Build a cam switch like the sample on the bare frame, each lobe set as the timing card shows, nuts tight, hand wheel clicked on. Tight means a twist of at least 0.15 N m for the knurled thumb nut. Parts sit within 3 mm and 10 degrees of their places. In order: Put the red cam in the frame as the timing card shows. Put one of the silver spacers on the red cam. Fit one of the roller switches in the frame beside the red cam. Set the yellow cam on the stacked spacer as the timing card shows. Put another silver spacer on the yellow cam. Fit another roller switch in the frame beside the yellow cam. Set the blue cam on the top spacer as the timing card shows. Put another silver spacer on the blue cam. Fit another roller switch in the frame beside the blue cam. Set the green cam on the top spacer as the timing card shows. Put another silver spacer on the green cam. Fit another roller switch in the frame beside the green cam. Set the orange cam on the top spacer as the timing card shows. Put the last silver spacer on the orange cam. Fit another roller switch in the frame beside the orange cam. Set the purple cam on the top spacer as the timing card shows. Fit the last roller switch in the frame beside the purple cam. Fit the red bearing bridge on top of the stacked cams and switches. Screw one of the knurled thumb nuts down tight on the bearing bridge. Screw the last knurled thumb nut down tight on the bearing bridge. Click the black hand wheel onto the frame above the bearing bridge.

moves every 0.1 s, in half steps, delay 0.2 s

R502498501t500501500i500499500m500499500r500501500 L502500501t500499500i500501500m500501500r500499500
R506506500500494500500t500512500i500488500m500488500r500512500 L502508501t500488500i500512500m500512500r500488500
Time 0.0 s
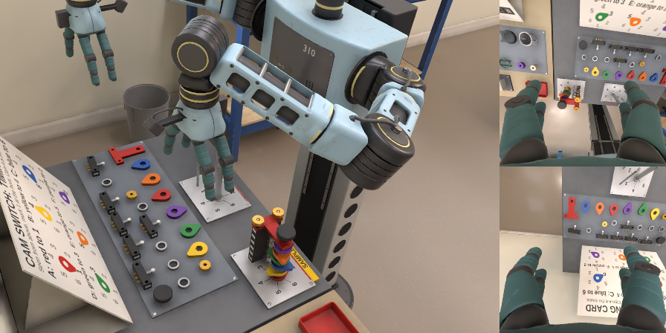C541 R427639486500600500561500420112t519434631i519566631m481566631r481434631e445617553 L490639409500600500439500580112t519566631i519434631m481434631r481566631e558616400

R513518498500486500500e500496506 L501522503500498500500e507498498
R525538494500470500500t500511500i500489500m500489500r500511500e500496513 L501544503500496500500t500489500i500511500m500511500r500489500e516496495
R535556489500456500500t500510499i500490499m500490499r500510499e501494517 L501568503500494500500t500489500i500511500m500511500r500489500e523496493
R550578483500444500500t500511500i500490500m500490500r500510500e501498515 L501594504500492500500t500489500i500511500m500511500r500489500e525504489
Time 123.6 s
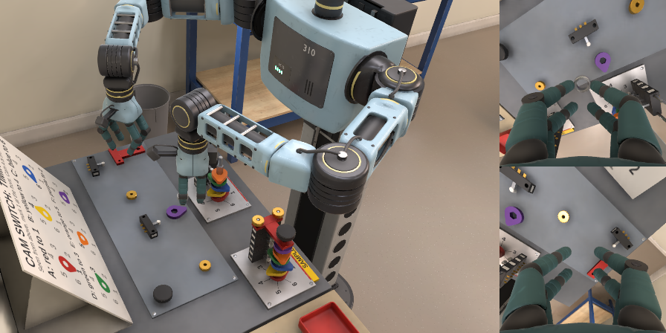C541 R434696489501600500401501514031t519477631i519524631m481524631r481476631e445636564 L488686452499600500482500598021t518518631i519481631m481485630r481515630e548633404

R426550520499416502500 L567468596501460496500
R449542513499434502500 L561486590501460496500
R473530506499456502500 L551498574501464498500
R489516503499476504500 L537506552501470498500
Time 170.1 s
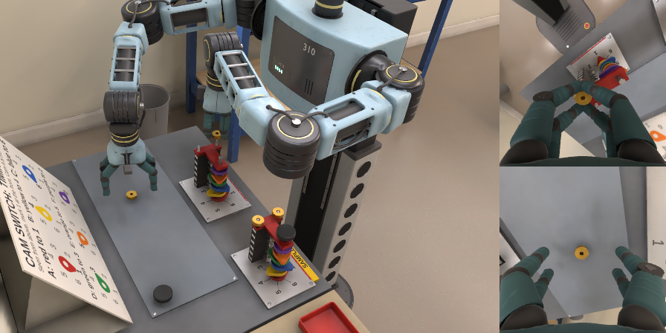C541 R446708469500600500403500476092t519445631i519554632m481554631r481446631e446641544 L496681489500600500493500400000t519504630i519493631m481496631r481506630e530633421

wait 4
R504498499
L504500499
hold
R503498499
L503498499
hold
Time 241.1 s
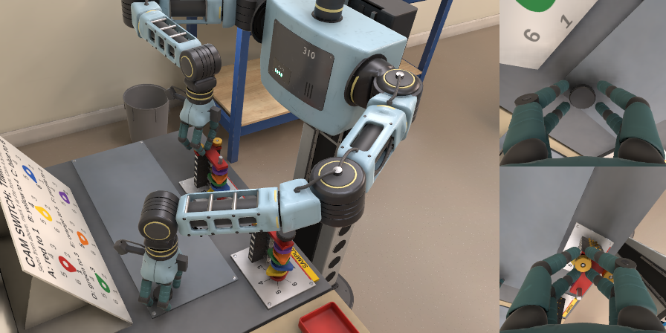C541 R485686482500600500530500595006t518489631i519511631m481511631r481489631e445632547 L475714398500600500522500598038t519527631i519473631m481472631r481528631e550642404

R502500501500348500500
R502498501500348500500e501494498
R501498503500348500500
R501500503500346500500
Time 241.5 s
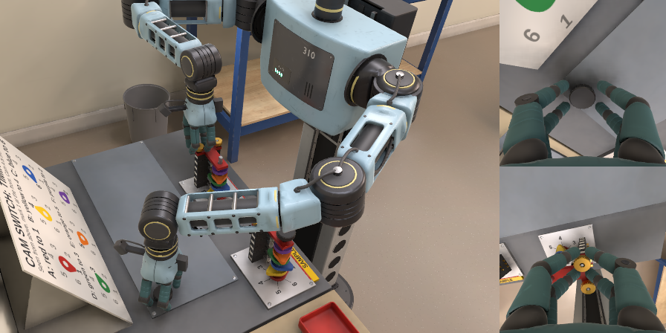C541 R485687482500600500446500584006t518489631i519511631m481511631r481489631e445632547 L475714398500600500522500598038t519527631i519473631m481472631r481528631e550642404

R501500503500346500500
R502500501500348500500
R502498501500348500500
R502498501500348500500
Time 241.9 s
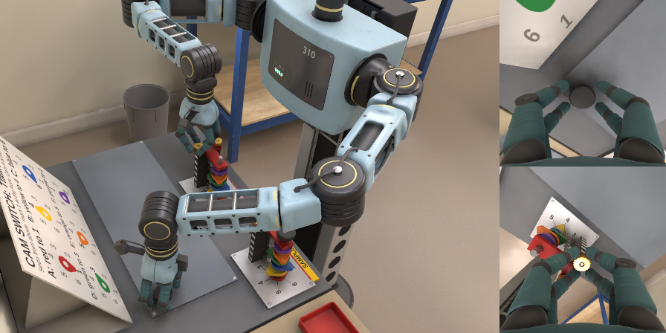C541 R485687483500600500401500511006t518489631i519511631m481511631r481489631e445632547 L475714398500600500522500598038t519527631i519473631m481472631r481528631e550642404

R501498503500346500500
R501500503500346500500e500494500
R501500503500348500500
R502500501500348500500
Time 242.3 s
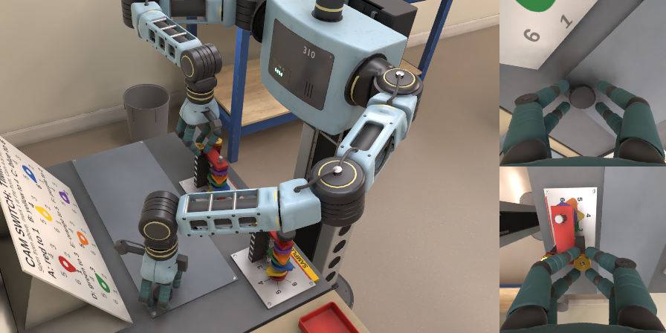C541 R485686482500600500436500423006t518489631i519511631m481511631r481489631e445632547 L475714398500600500522500598038t519527631i519473631m481472631r481528631e550642404

R502498501500348500500
R502498501502354501500
R501500503502396501500
R501500503500442500500
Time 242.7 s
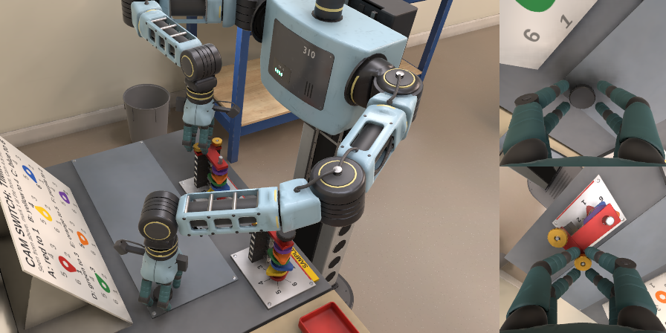C541 R485686482500600500507500400006t518489631i519511631m481511631r481489631e445631547 L475714398500600500522500598038t519527631i519473631m481472631r481528631e550642404

hold
hold
hold
hold
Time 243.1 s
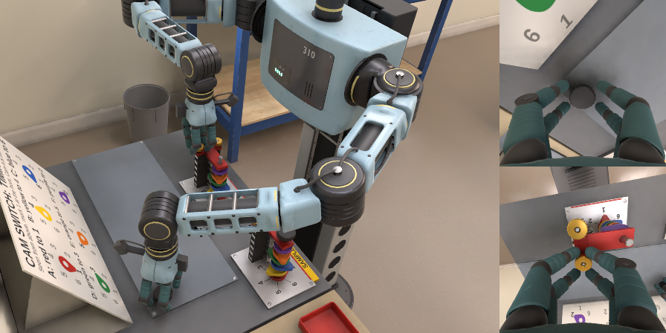C541 R485687483500600500541500409006t518489631i519511631m481511631r481489631e445631547 L475714398500600500522500598038t519527631i519473631m481472631r481528631e550642404

R496498499499508502500t500505500i500495500m500496500r500505500
R492498497499522502500
R494498500500562500500t500505500i500497500m500496500r500505500
R495500503500604500500t500505499i500500499m500496500r500504500
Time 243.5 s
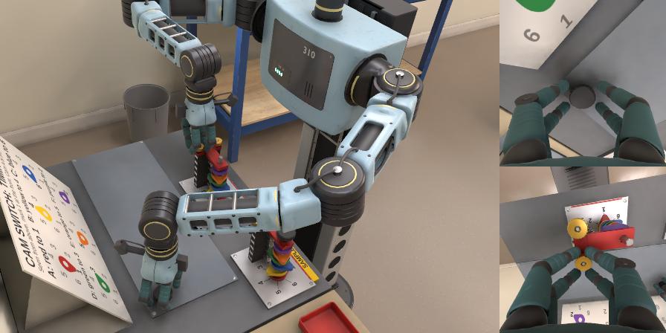C541 R485686482500600500534500406002t519491632i519509632m481509631r481492631e445631547 L475714398500600500522500598038t519527631i519473631m481472631r481528631e550642404

R496500505500634500500t500503499i500496499m500499500r500501500e499496504
R498500506500648500500t500511494i500483492m500487493r500513493
R498500506499654502500t500518489i500471484m500476485r500525484
R500500506499656502500t500523485i500466476m500469478r500531477
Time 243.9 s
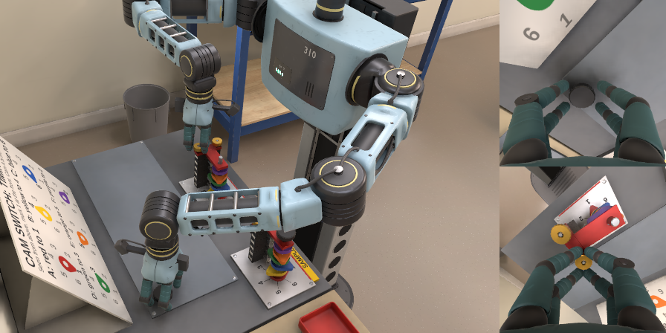C541 R485686483500600500473500404000t519493631i519509632m481507631r481494631e445631547 L475714398500600500522500598038t519527631i519473631m481472631r481528631e550642404

R499500508500656500500t499519488i500470478r500530478
R501498509498654499500m500471480
R502498507498654499500t499517490
R503498505499654502500i500469478r500529479e499494497
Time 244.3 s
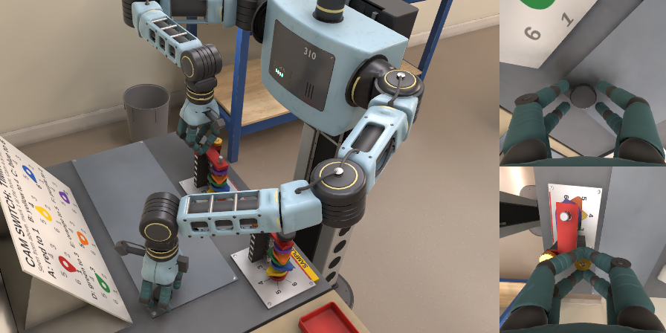C541 R485687483500600500408500460000t519498628i519505631m481505630r481496630e445632547 L475714398500600500522500598038t519527631i519473631m481472631r481528631e550642404

R503500505499656502500
R504500506500656500500
R505500504498656499500
R503500503498654499500
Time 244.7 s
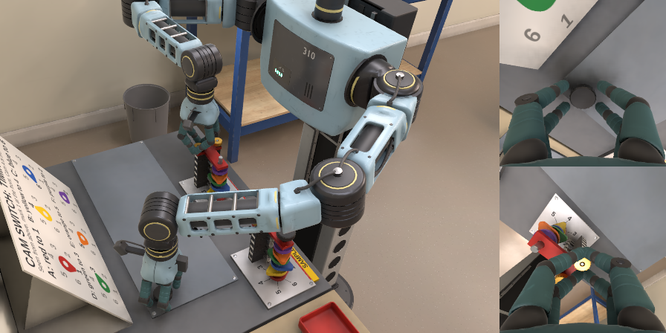C541 R486687483500600500411500545000t519498628i519506631m481505630r481496630e445631547 L475714398500600500522500598038t519527631i519473631m481472631r481528631e550642404

R504498501500654500500
R504498501500654500500
R504500499500654500500i500467476e499496496
R503500499500654500500
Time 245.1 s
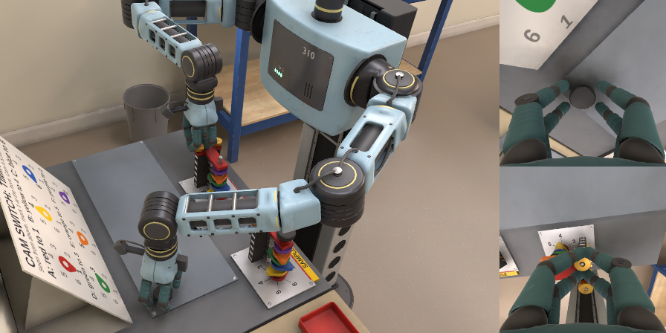C541 R486687482500600500478500598000t519498628i519507632m481505630r481496630e445632547 L475714398500600500522500598038t519527631i519473631m481472631r481528631e550642404

R503500499500654500500
R503498499500654500500
R502498501500654500500
R500498500500654500500
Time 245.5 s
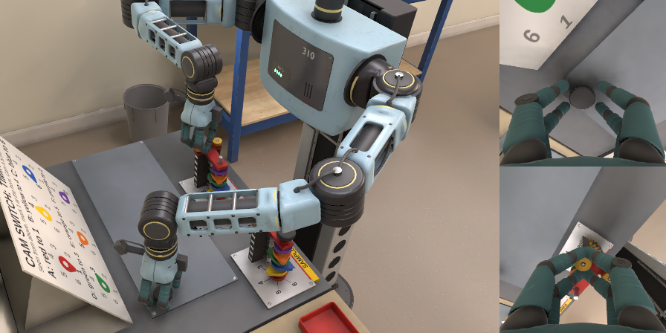C541 R486687482500600500561500579000t519498628i519507632m481505630r481496630e445632546 L475714398500600500522500598038t519527631i519473631m481472631r481528631e550642403

R500500500500654500500
R498500499500654500500
R498500499500652500500
R498500499500644500500e499498502
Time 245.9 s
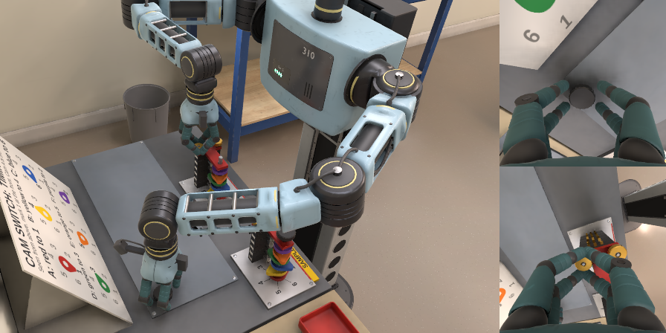C541 R485687482500600500600500503000t519498628i519507632m481505630r481496630e445632546 L475714398500600500522500598038t519527631i519473631m481472631r481528631e550642404

R500500500500604500500
R501498498499558502500
hold
hold
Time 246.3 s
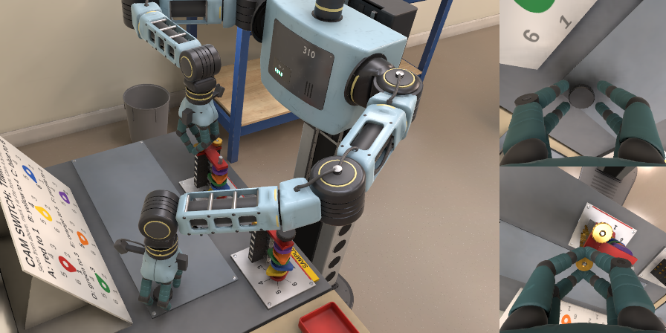C541 R485687483500600501581500442000t519498628i519507632m481505630r481496630e445632547 L475714398500600500522500598038t519527631i519473631m481472631r481528631e550642404

R501500498498502499500
hold
hold
hold
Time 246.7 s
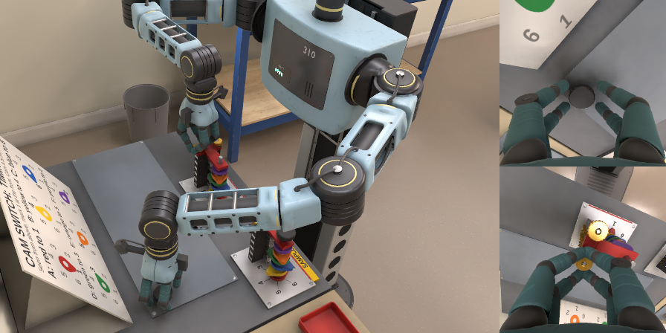C541 R485687482500600500579500439000t519498628i519507632m481505630r481496630e445632547 L475714398500600500522500598038t519527631i519473631m481472631r481528631e550642404

R501494496t499514492i500471480m500474483r500526483
R501486496500492500500t499501498i500487491m500490493r500510493
R501480496500458500500t499486502i500507498m500509500r500490500
R499476497500418500500t500479503i500516500m500516501r500483501
R498482499500388500500t500482503
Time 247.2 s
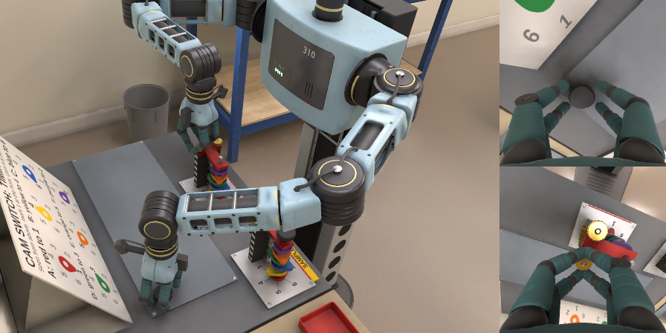C541 R485686482500600500580500441000t519498628i519506631m481506629r481495630e445632547 L475714398500600500522500598038t519527631i519473631m481472631r481528631e550642404

R500488500500374500500
R501494498499370502500m500505501
R501498496499370502500
R499500496499370502500r500499500
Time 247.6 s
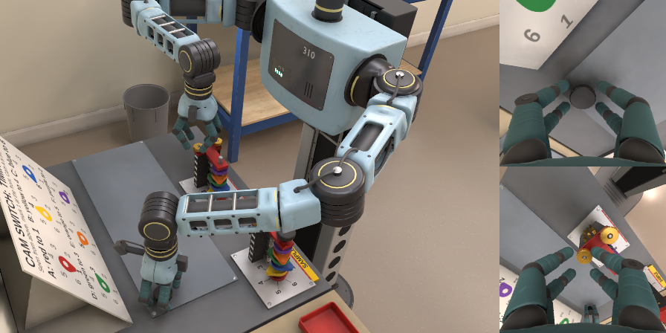C541 R485683481500600500600500498026t519479631i519521631m481520631r481480631e445631546 L475714398500600500522500598038t519527631i519473631m481472631r481528631e550642404

R497500495502370501500
R497500495502368501500e500496494
R498498493500368500500
R500498494500368500500
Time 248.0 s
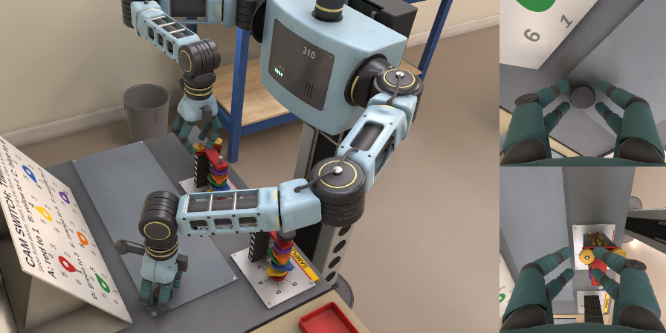C541 R484683480500600500574500567027t519478631i519522631m481522631r481478631e445631545 L475714398500600500522500598038t519527631i519473631m481472631r481528631e550642404

R499498496500370500500
R499500496500370500500
R499500496500370500500
R499500496500370500500
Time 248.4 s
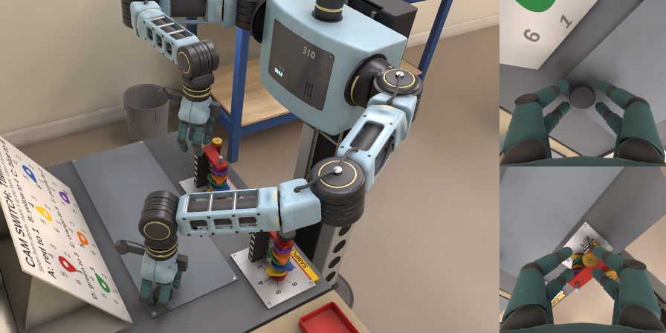C541 R484683479500600501508499600028t519478631i519522631m481522631r481478631e445631544 L475714398500600500522500598038t519527631i519473631m481472631r481528631e550642404

R499500497500370500500
R501504498498370499500
R500508500498376499500
R502514501500410500500e500504500
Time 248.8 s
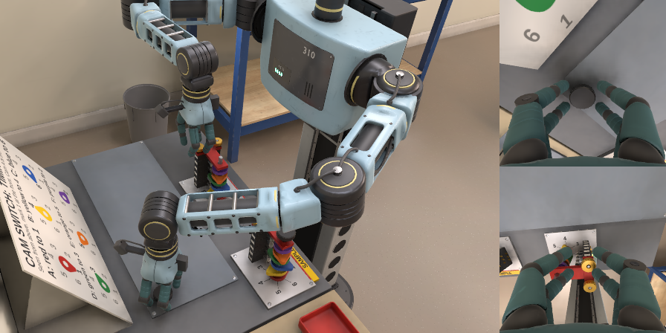C541 R484683478500600501438499579028t519478631i519522631m481522631r481478631e445632544 L475714398500600500522500598038t519527631i519473631m481472631r481528631e550642404

R501516503e501502498
R501512503
hold
hold
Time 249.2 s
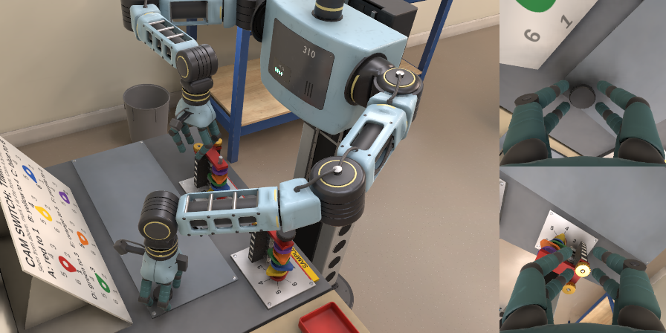C541 R484685478500600501409499541028t519478631i519522631m481522631r481478631e445633544 L475714398500600500522500598038t519527631i519473631m481472631r481528631e550642404

R502500501
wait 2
R501502503t500504500i500495500m500495500r500505500
R501504503
Rt500504500i500495500m500495500
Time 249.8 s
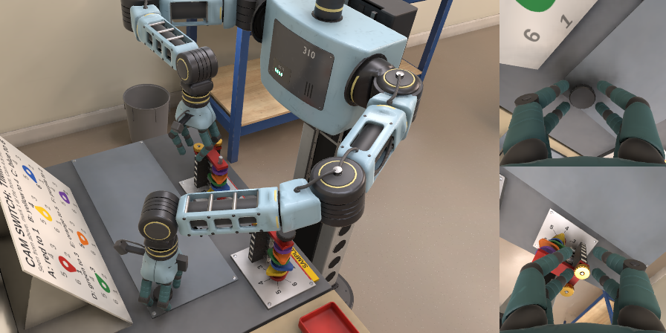C541 R484686478500600501409499541026t519479631i519521631m481521631r481479631e445633544 L475714398500600500522500598038t519527631i519473631m481472631r481528631e550642404

Rt500504500i500495500m500495500r500499500
Rt500504500i500495500m500499500
Rt500504501i500495500
Rt500504501i500495500
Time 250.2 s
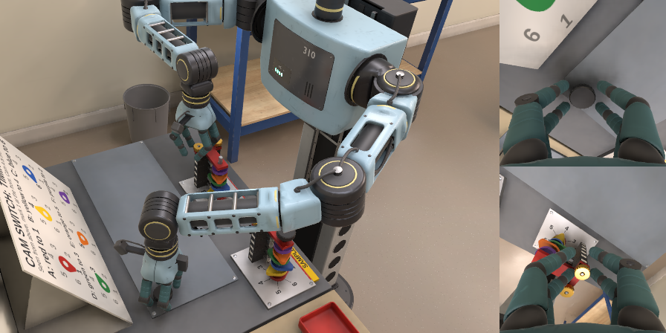C541 R484686478500600501409499541015t519484631i519515631m481518632r481479631e445633544 L475714398500600500522500598038t519527631i519473631m481472631r481528631e550642404

R502500501t500505500i500495500
Rt500506500i500495500
Rt500506500i500495500
Rt500506500i500495500
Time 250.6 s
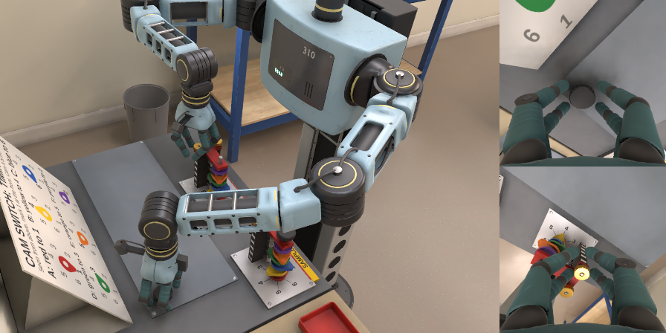C541 R483687478500600501409499541002t519491631i519509631m481518632r481479631e445633544 L475714398500600500522500598038t519527631i519473631m481472631r481528631e550642404

R501500503498502499500t500503498i500496498m500494498r500506498
R499500504498520499500t500508494i500486492m500483493r500517494
R496500505500542500500t500515490i500476484m500472486r500528487
R494498506500558500500t500520488i500470479m500466480r500534482
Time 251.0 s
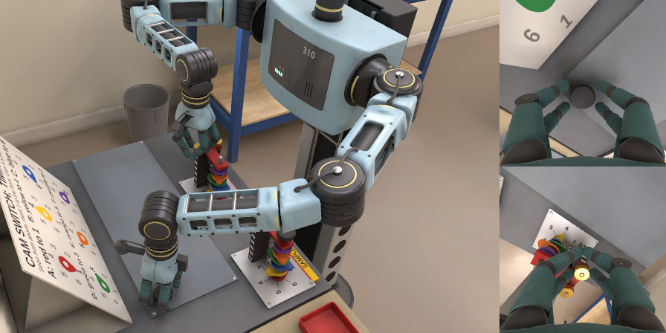C541 R483687478500600500411500546000t519494630i519505630m481516631r481481631e445633544 L475714398500600500522500598038t519527631i519473631m481472631r481528631e550642404

R493498508500564500500t500519489
R493498508499566502500i500472480m500467481
R495498509499566502500
R495498509500566500500
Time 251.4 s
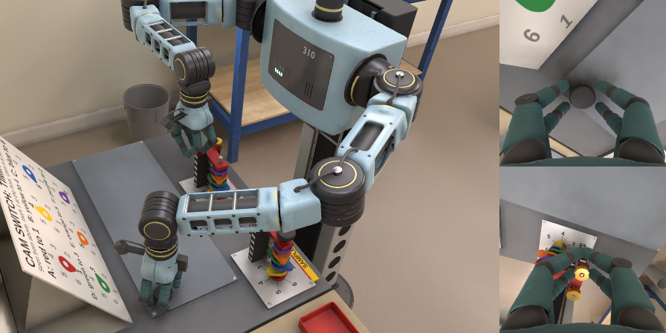C541 R482687479500600500430500571000t519495629i519505630m481515631r481482630e445633546 L475714398500600500522500598038t519527631i519473631m481472631r481528631e550642404

R495498509500566500500
R496498511500566500500
R496498511500566500500
R498498512500568500500
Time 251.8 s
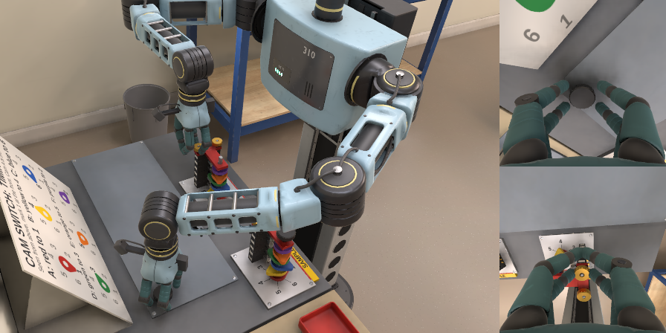C541 R481687481500600500466500594000t519495629i519505630m481515631r481482630e445634548 L475714398500600500522500598038t519527631i519473631m481472631r481528631e550642404

R499498510500564500500
R499498508500546500500e501496504
Re499492504
hold
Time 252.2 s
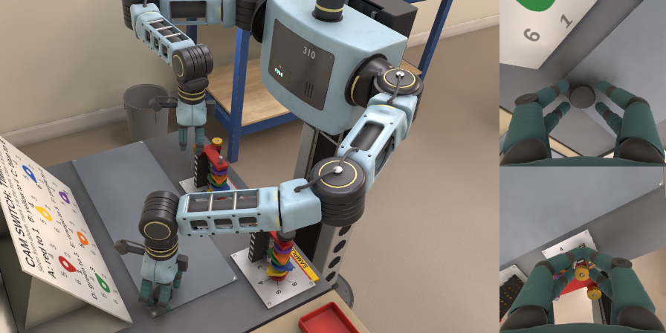C541 R481687482500600500495500600000t519495629i519505630m481516631r481482630e445634549 L475714398500600500522500598038t519527631i519473631m481472631r481528631e550642404

hold
hold
hold
R500498500500504500500
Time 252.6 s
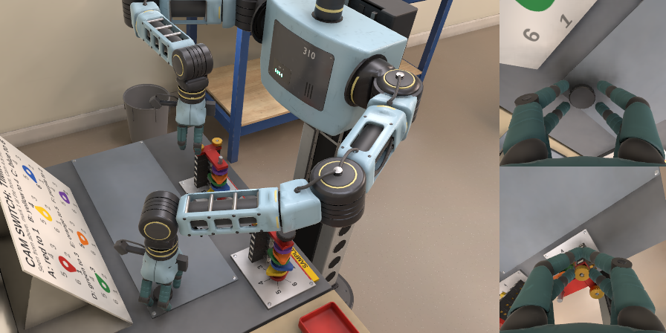C541 R481687483500600500499500600000t519495629i519505630m481516631r481482630e444633550 L475714398500600500522500598038t519527631i519473631m481472631r481528631e550643404

R501498504500522500500
R500498506500540500500
R501498509500554500500
R501498509500558500500
R502498507500544500500
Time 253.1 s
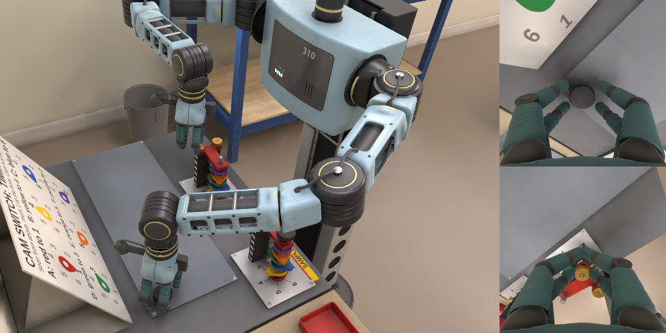C541 R481687484500600500521500598000t519495629i519505630m481516631r481482630e444633550 L475714398500600500522500598038t519527631i519473631m481472631r481528631e550643404

hold
hold
hold
R504498499
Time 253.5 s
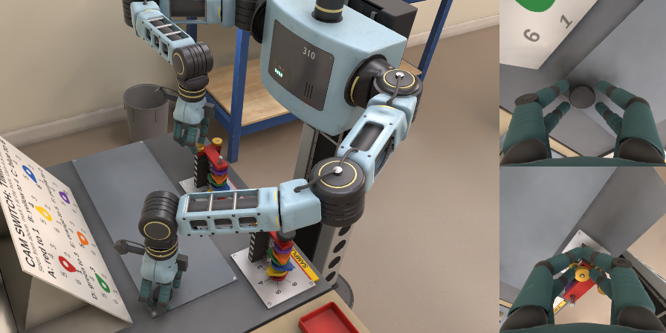C541 R481687484500600500535500594000t519495629i519505630m481516631r481482630e444634551 L475714398500600500522500598038t519527631i519473631m481472631r481528631e550643404

hold
hold
R505498497500494500500t500517490i500474482m500469482r500530484
R503498497500488500500t500506495i500487491m500480490r500520491
R504498495500480500500t500491500i500507499m500497498r500504498
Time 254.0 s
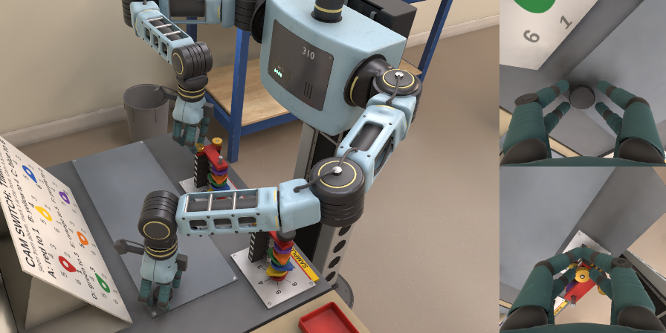C541 R481687484500600500535500594000t519495629i519505630m481516631r481482630e444634551 L475714398500600500522500598038t519527631i519473631m481472631r481528631e550642404

R504498495500468500500t500484502i500517502m500506500r500496501
R503498491500442500500m500506501r500495501
R502498488500414500500t500490502m500505500
R503500484498394499500
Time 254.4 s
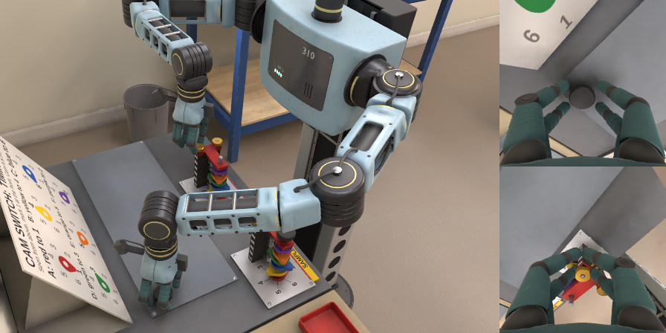C541 R481687484500600501523499597012t519484630i519513630m481519631r481480631e444634550 L475714398500600500522500598038t519527631i519473631m481472631r481528631e550642404

R506500483498384499500i500503500m500501500r500499500
R508500484500380500500
R511498487500380500500m500499500e502494482
R515496488500380500500e502492482
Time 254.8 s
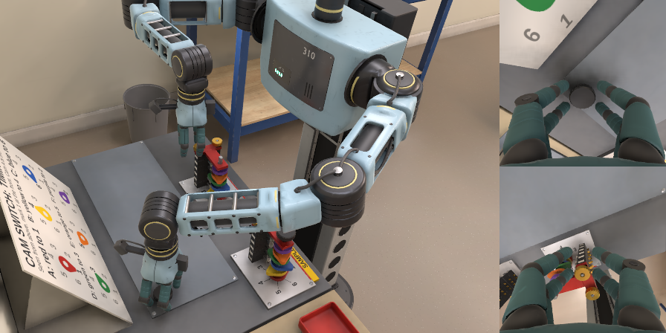C541 R481687480500600500456500590027t519478631i519522631m481523631r481477631e445634547 L475714398500600500522500598038t519527631i519473631m481472631r481528631e550642404

R516494490500388500500
R513496494500420500500r500501500
R507496498498456499500
hold
